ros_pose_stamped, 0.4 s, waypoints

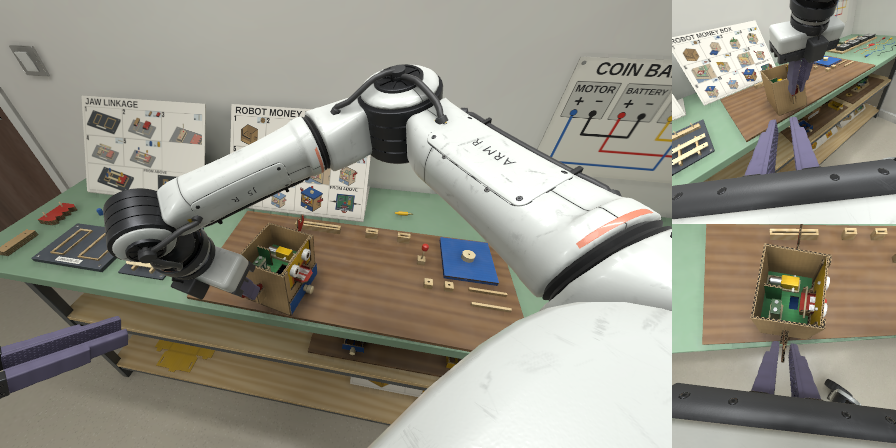R 500 -137 120, 20 -36 -91, -88 -48 0, 17. L 516 55 158, 12 -91 -39, -99 -13 0, 20. Base. Head -39 40. Camera 136 -53 558, 60 -48 -64, -63 -78 0
right_pose: {position: {x: 0.5003, y: -0.1369, z: 0.1203}, orientation: {x: 0.841, y: -0.498, z: 0.182, w: 0.107}}
right_gripper: {position: 0.0165}
left_pose: {position: {x: 0.5163, y: 0.0551, z: 0.1584}, orientation: {x: 0.625, y: -0.551, z: 0.415, w: 0.365}}
left_gripper: {position: 0.0201}
base: {forward: 0.0000, left: 0.0000, turn_left: 0.000}
head: {pan: -0.676, tilt: 0.700}

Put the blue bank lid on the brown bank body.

right_pose: {position: {x: 0.4987, y: -0.1433, z: 0.1540}, orientation: {x: 0.841, y: -0.498, z: 0.182, w: 0.107}}
left_pose: {position: {x: 0.5164, y: 0.0551, z: 0.1584}, orientation: {x: 0.625, y: -0.551, z: 0.415, w: 0.365}}
